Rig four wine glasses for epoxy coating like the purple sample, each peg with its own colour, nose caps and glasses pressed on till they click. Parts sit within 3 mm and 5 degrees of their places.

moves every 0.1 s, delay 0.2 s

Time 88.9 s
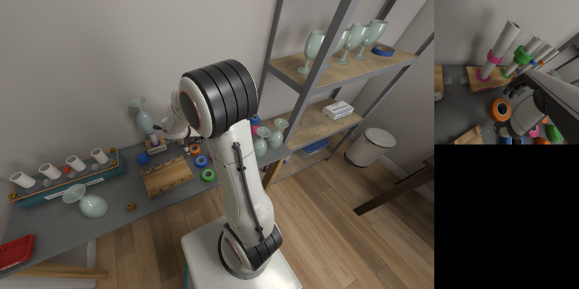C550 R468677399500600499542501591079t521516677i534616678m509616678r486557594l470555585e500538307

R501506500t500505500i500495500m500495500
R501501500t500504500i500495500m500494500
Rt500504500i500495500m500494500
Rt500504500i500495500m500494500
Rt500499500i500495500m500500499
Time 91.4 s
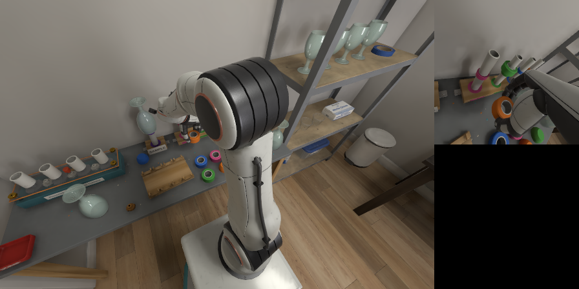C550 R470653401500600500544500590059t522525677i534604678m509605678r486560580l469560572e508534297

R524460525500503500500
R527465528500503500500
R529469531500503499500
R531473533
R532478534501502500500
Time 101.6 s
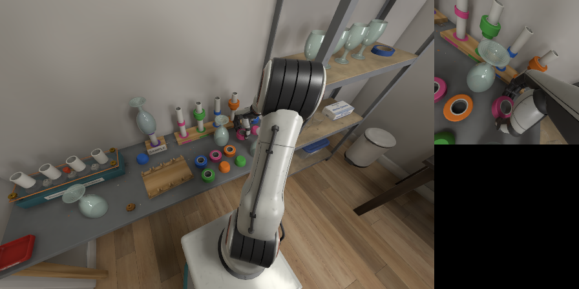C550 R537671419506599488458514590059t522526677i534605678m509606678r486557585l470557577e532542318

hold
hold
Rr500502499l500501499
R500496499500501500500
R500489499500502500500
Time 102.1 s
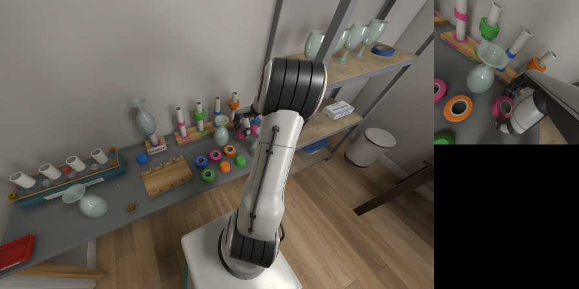C550 R537670419505599488458514590059t522526677i534605678m509606678r486558580l469559573e532541318

R498479500500505500500r499502499
R497470500500508499500
R496462500500510499500
R495456499500512500500
R494455499499514500500
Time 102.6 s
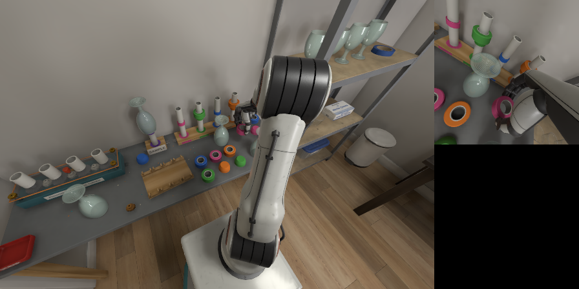C550 R536660419505599487467514594059t522526677i534605678m509606678r485561579l469560572e530539313

R492456500499515500500
R489458501500515500500
R486459501500515500500
R482461501499515500500
R479462501499515499500
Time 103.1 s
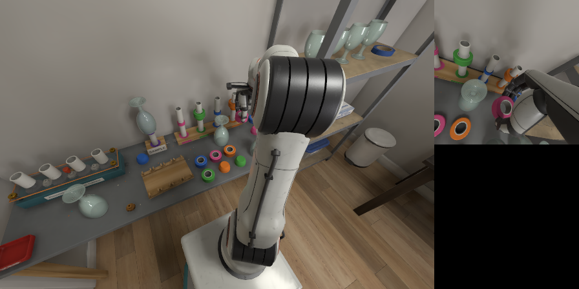C550 R531636419500599487494513599059t522526677i534605678m509606678r485561579l469560572e526533300

R474465502499516499500
R469466502499516500500
R463469503499517500500
R457473503499518500500
R452479504499517500500
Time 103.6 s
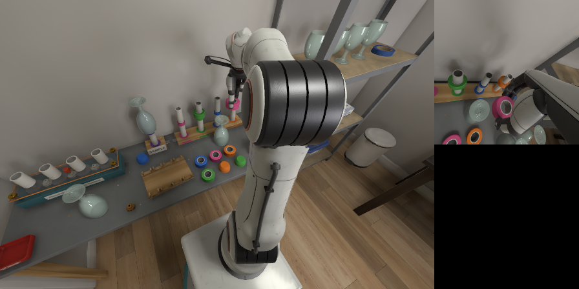C550 R518617421496599487525514596059t522526677i534605678m509606678r485561579l469560572e522532294

R449485504499516500500
R446491504499514500500
R445497504499511500500
R445502504499507500500
R446506503
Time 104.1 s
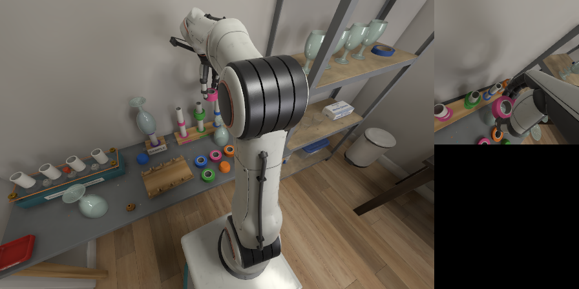C550 R491607423493599489553513583059t522526677i534605678m509606678r485561579l469560572e515534301

R447511503
R449514504
R455516503
R462517502
R472515501
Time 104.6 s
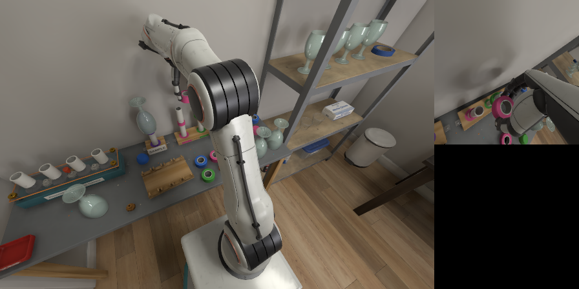C550 R462613426493599488557513581059t522526677i534605678m509606678r485561579l469560572e503540312

R483512501
R493508500
R498503500
hold
hold
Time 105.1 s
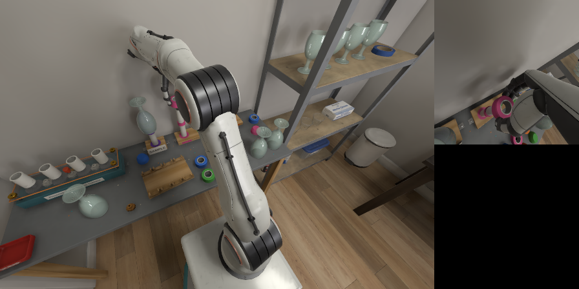C550 R450620427493599488557514581059t522526677i534605678m509606678r485561579l469560572e496545317

hold
Rm499489497
hold
R502499500
hold
R502499499
hold
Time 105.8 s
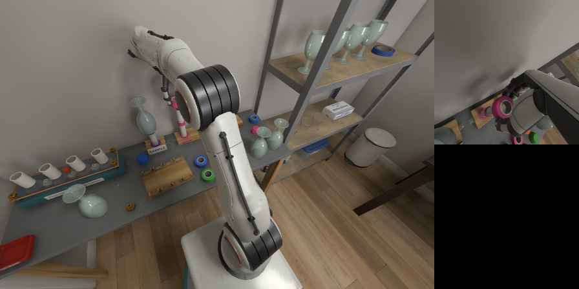C550 R450620427492599488557514581059t522525677i534605678m509606678r485561579l469560572e496545317

hold
R501504501
R501510502499501500500
R502514501
R502514500500500500500
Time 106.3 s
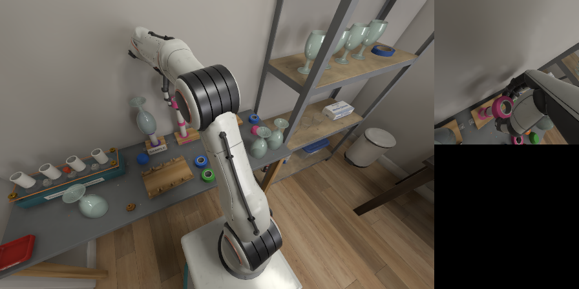C550 R451621427492599488557514581059t522525677i534605678m509606678r485561579l469560572e496545317

R501511499
R501511499
R501516499
R501522499
R501527499
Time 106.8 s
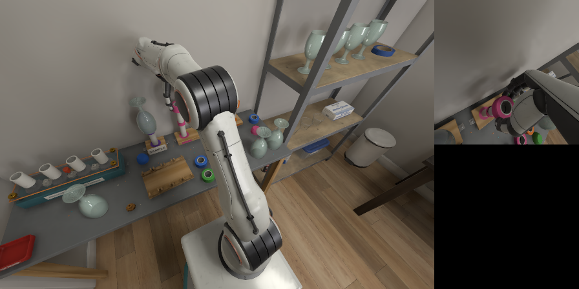C550 R451629428492599488557515581059t522525677i534605678m509606678r485561579l469560572e495546319

R501530499
R501529499
R501524499
R501516499
R501511499
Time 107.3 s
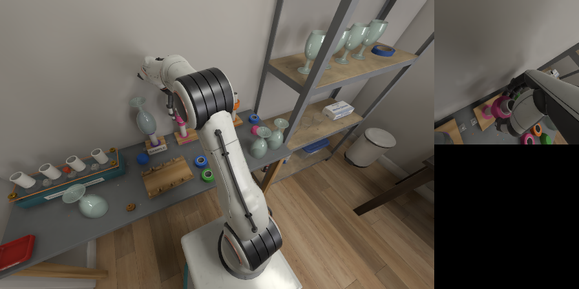C550 R451644427492599487557515581059t522525677i534605678m509606678r485561579l469560572e494548321

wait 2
R501500499
hold
Rt500513498i499494499m500493498
Rt500504500i500498500m500497500
R501499499t500499500i500501500m500501500
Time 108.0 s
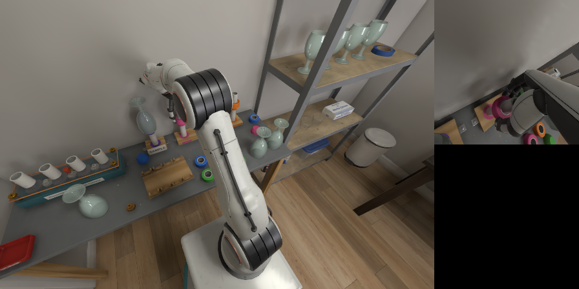C550 R451648427492599488557514581059t522525677i534604678m509606678r485561579l469560572e493549322

Rt500499500i500502500
R501498500t500499500i500502500m500502500
R501493500t500498500i500503500m500503500
R501485499t500495500i500506500m500506500r500499502l500499502
R501475499t500495500i500507500m500507500l500500504
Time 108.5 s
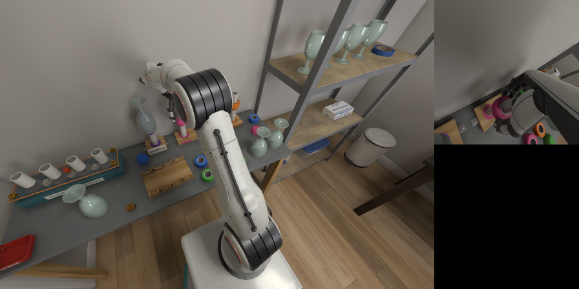C550 R451648427493599488557514581063t522522677i534606678m509608678r485561579l469560572e493549322

R500468500t500497500m500505500r500497508l500498505
R500466500i500503500r500498505l501497508
R502469498t500499500i500503500m500502500r501496506l501498505
R506480490500499499500t500498500i500503500r501497505
R512491480501497499500l501500502
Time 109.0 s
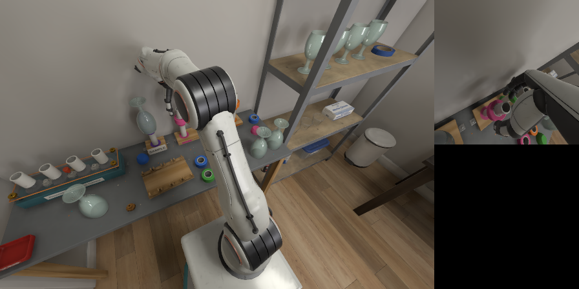C550 R451633427492599488557514581075t521518677i534614678m509615678r486558586l469557580e495547319

R517502470501495499500r500500503l501500502
R521510463502495500500
R523517459503494499500r499501502l500499502
R524520457503493499500
R524523458502492499500r500501502
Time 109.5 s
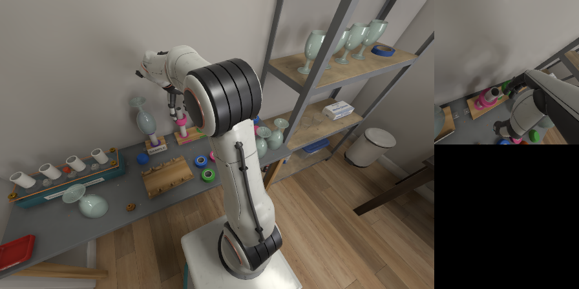C550 R459633413494599491551511585079t521516677i534616678m509616678r486556592l470557583e502538307

R523525460502492498500r500501501l501500501
R523529460502492498500
R522532462503493498500
R520535466502493499500
R517537470502493499500
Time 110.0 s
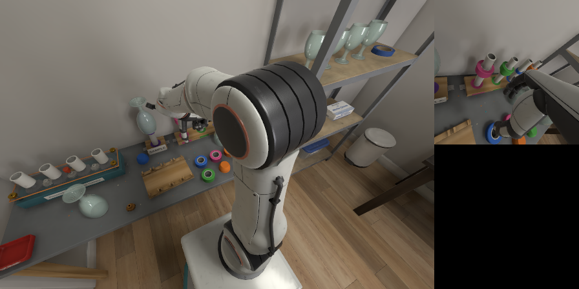C550 R471648392498600496537505593079t521516677i534616678m509616678r486557594l470556585e514531288

R513535478502495499500
R508532485501496499500
R504524492500497499500
R502517496
R501508499
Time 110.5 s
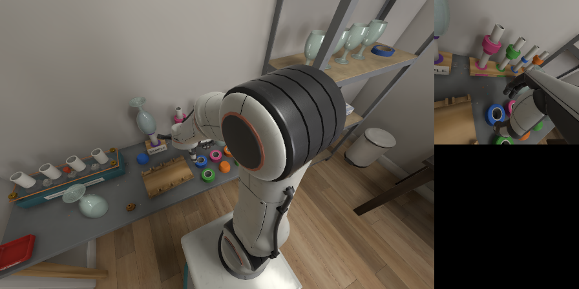C550 R478667379500600500527500596079t521516677i534616678m509616678r486557594l470556585e516530284

R501502500501500500500
hold
R501499499
hold
R501504499
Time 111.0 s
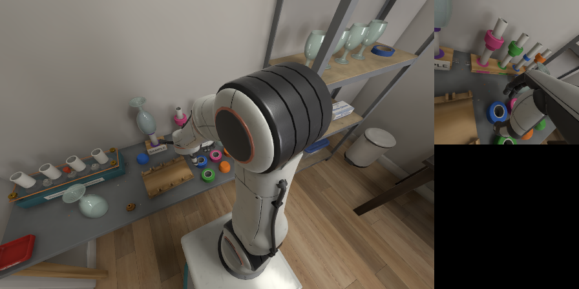C550 R478670379500600500526500596079t521516677i534616678m509616678r486557594l470556585e514531287

R501509499499499500500
R501514499
R501517499
R501517499
R500514499t500503500i500497500m500497500
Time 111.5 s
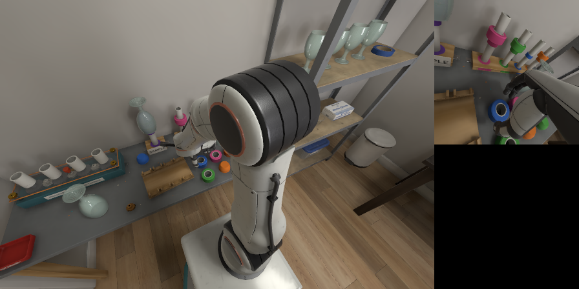C550 R478675378500600499526501597079t521516677i534616678m509616678r486557594l470556585e513531290

R501511499t500505500i500495500m500495500
R501509499i500495500
Rt500504500i500495500m500495500
R500501500t500504500i500495500m500495500
Rt500504500i500495500m500495500
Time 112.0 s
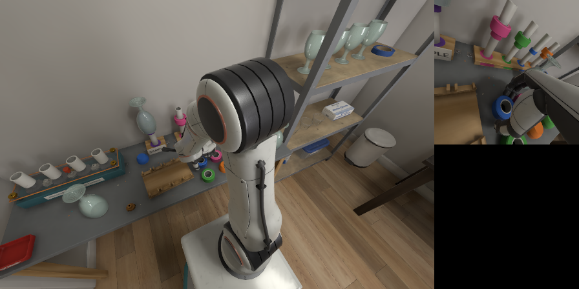C550 R478682378500600499526501597070t522520677i534612678m509612678r486557594l470556585e509533295

Rt500504500i500495500m500495500
Rt500504500i500495500m500495500
R501498500t500499500i500496500m500501500
R501494500t500501500i500501500m500499500
R501488499t500508499i500499500m500497499r500500499l500500499
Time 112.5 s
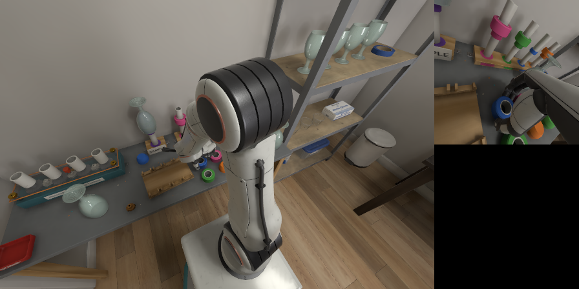C550 R478682378500600499525500597061t522523677i534605678m509606678r486557594l470556585e508533296

R500480499t500515498i499496499m500493498r500500496l500500496
R500475500t501518497i499492499m500491498l501500496
R500478500r500500496l501501496
R501484500i499491499m500490498r500500496l501501496
R501492500r500500496
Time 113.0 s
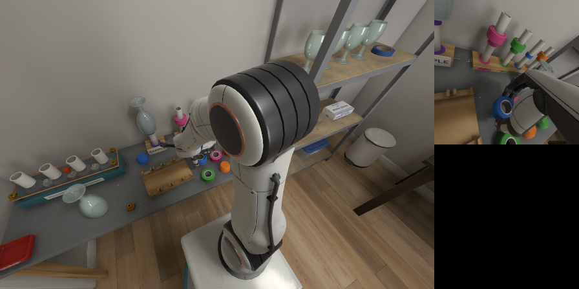C550 R478673378500600500526500597058t522526677i533604678m509606678r486557590l470556581e513531290

R500497500r500501496l500501497
Rt500517498r500501496l500501497
hold
R501500500r500501496l500501497
hold
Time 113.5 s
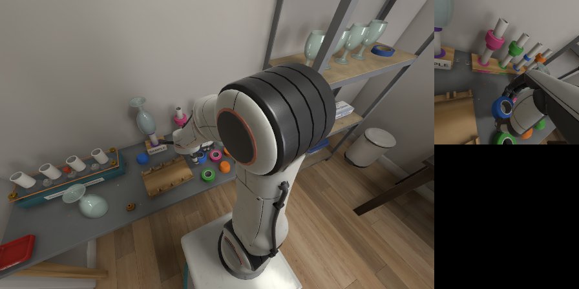C550 R478670378500600499526500597058t522525677i533604678m509605678r486557584l470558576e515531286

hold
R501500501r499502498l500501498
hold
R500500500
Rt501518497r500502499
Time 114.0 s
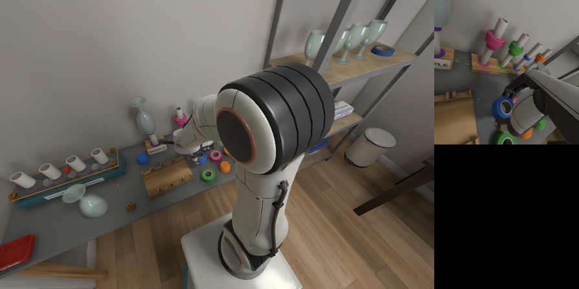C550 R478670379500600499526500597058t521525677i533603678m509605678r486559580l469559573e515531287

hold
R501496500
R501489500500501501500
R501480501
R501470503500502500500
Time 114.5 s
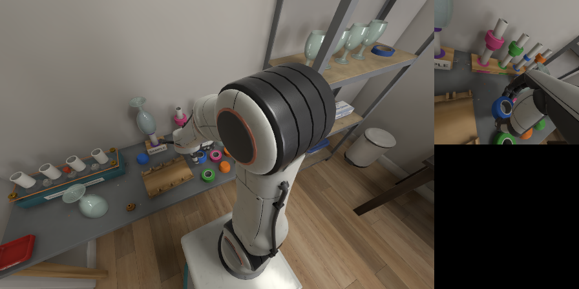C550 R478669378500600499526501597058t522525677i533604678m509605678r486561579l469560572e515531286

R502461506500503499500
R504455511500504500500
R506452518500505500500
R508453524500505500500
R510456530499505499500
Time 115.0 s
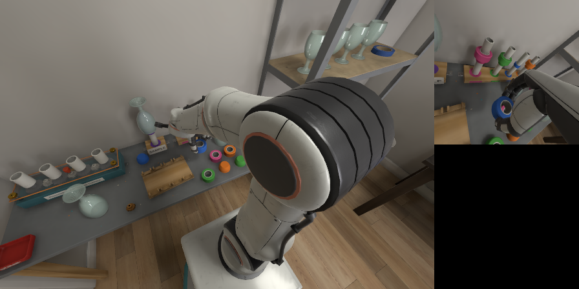C550 R479649382499600500532500595058t522525677i533604678m509605678r486561579l469560572e521530277

R512461536499506499500
R512466540500506500500
R513470543501506500500
R515474545501506499500
R515479546501506499500
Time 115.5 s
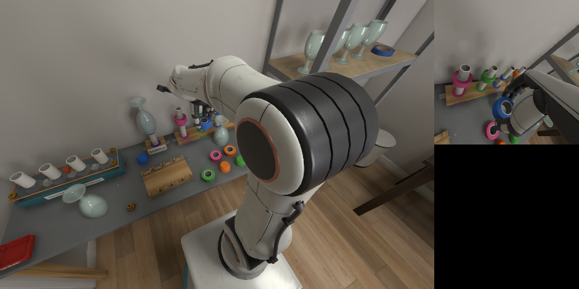C550 R485628401499600499542501591057t522526677i533603678m509605678r486561579l469560572e520530280

R516483549501506500500
R516487550501505500500
R516491550502505499500
R516494550502505499500
R515498545502504500500
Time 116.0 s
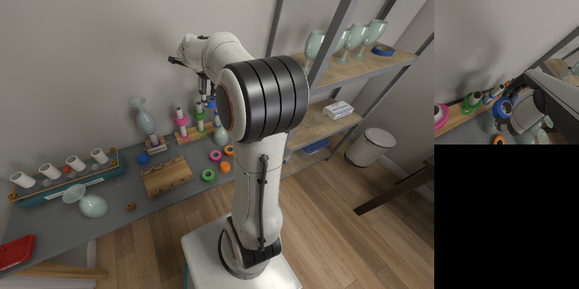C550 R494618428500600498551502586057t522526677i533603678m509605678r486561579l469560572e514533299

R513502539502504500500
R510504530502503500500
R506506519
R503505510
hold
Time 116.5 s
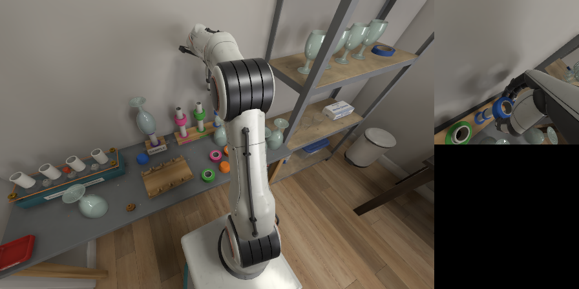C550 R501619449500600499557501582057t522526677i533603678m509605678r486561579l469560572e511542319

R501499499501501500500
R500499498
hold
R500502499
R500507500
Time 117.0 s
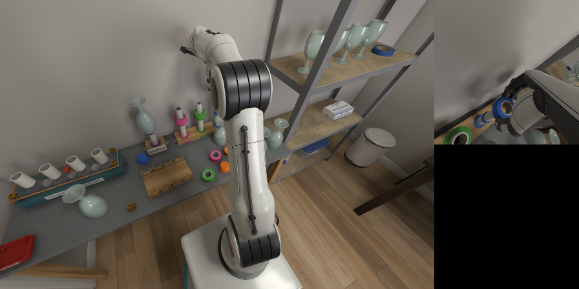C550 R501620451500600500558500582057t522526677i533603678m509605678r486561579l469560572e511543321

R500512500499500501500
R500513499
R501513499
R501511499
R501513499
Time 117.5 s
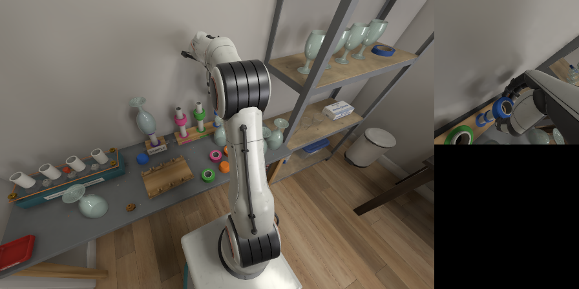C550 R501625451499600499558502582057t522526677i533603678m509605678r486561579l469560572e511544322

R500518499
R500525499
R500530499
R501530499
R501525499
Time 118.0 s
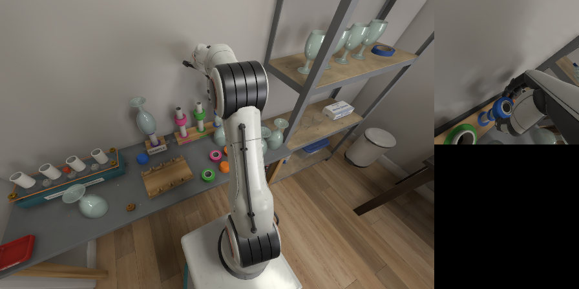C550 R501636451499600499558502582057t522526677i533603678m509605678r486561579l469560572e510545324

R501519498
R500514499
R500507499
hold
hold
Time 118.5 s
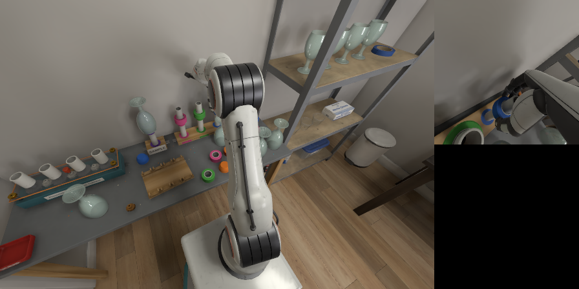C550 R501648451499600499558502582057t522526677i533603678m509605678r486561579l469560572e510548327

hold
Rt501513498i500495499m500493498
Rt500504500i500498500m500497500
Rt500499500i500501500m500501500
R501498499t500499500i500502500
R501493499t500499500i500502500m500502500
R500485499t500498500i500503500m500502500
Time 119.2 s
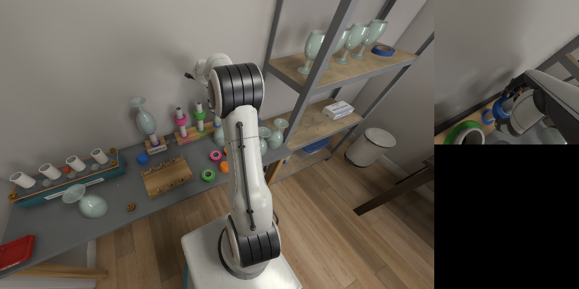C550 R501648451499600499558501582059t522524677i534603678m509606678r486561579l469560572e510548327

R500473500t500495500i500507500m500506500r500499502l500499502
R500465499t500493500i500509500m500507500
R501463498500499500500t500496500r500497509l501497507
R501465495500498499500r500498506l502496506
R503465487500495498500r500496507l501498507
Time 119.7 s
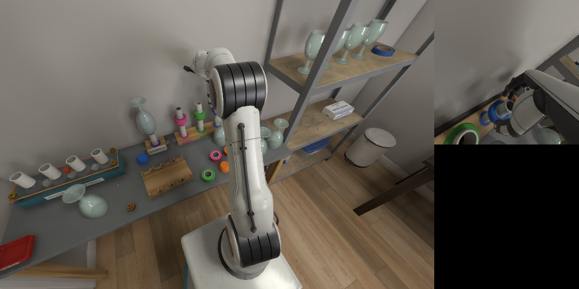C550 R501638451499600499558501582071t522519677i534611678m509612678r486560581l468559573e510546324

R507464479500491497500r500498505l501499505
R514461475500488496500l500501504
R522459475500486495500t500501500r500500503l500500503
R530463479500485495500r500501502
R538470485500484495500r500501502
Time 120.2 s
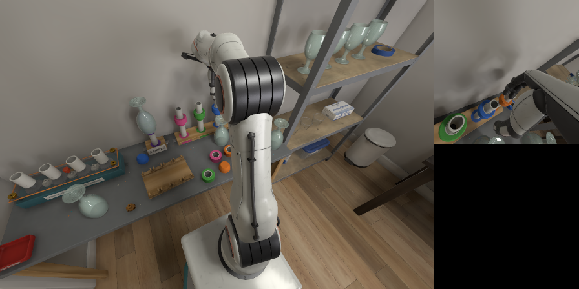C550 R505618443504600500546498589076t522518677i534614678m509615678r486556591l470556583e514538312

R544481493500484495500
R547492499501484495500
R545505505501484495500
R541513509501484495500l501500500
R536519512501485495500
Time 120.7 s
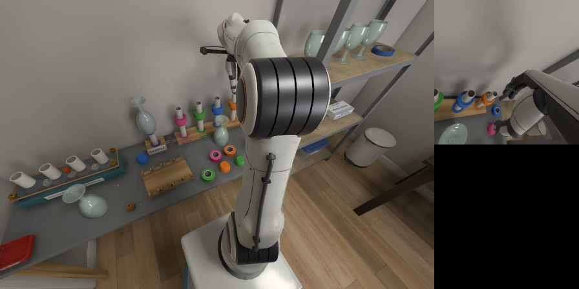C550 R525605437513599503517494598075t522518677i534614678m509615678r486557593l469556584e521533299

R531523512501486495500
R526526512501487495500
R523527512501487495500
R519528512502487496500
R516529512502487496500
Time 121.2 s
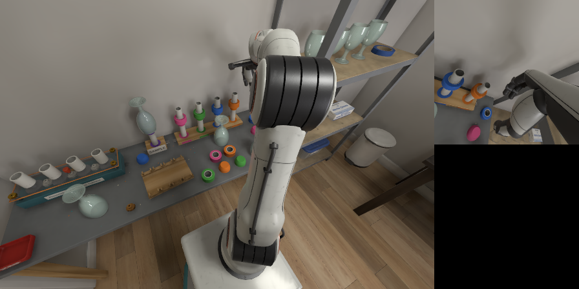C550 R545616444521597509488494599075t522518677i534614678m509615678r486557593l470556584e526535305

R514530511501488496500
R513531511501488496500
R512532511501488496500
R511532511501488496500
R509535512501487496500
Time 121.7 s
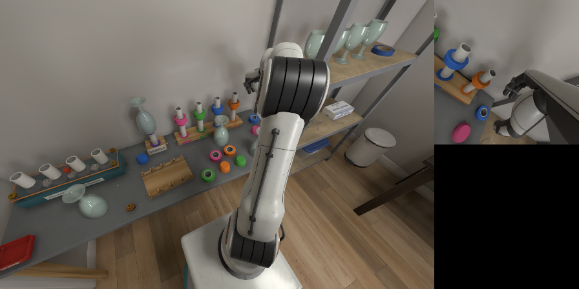C550 R554632451525596515464495593075t522518677i534614678m509615678r486557593l470556584e532540316

R508538512501487496500
R508542513502487496500
R507544514502487496500
R505540512501488496500
R503535510501490497500
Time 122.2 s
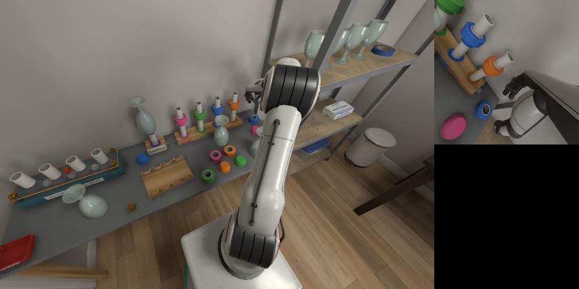C550 R560653459528593523442497582075t522518677i534614678m509615678r486557593l470556584e538550329

R501525507501493498500
R501517505501496499500
R500506502501498499500
hold
hold
